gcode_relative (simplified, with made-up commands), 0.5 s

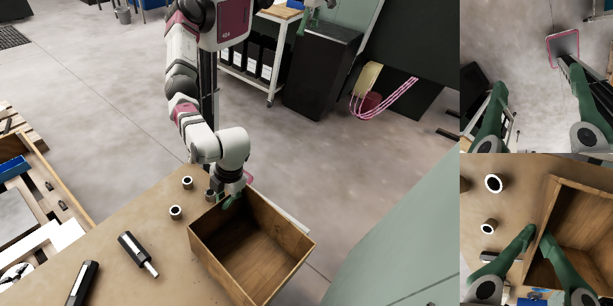R 517 -475 1029, 0 -9 -100, 100 -8 0, 3. L 273 287 1223, 0 0 -100, 0 -100 0, 100. Camera 756 -743 1608, -44 52 -73, 74 68 4

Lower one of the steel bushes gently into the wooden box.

T1 G91 G1 X-25.0 Y7.8 Z-0.3 A0.0 B0.0 C0.0 S0.0
T2 G91 G1 X0.0 Y-0.1 Z0.0
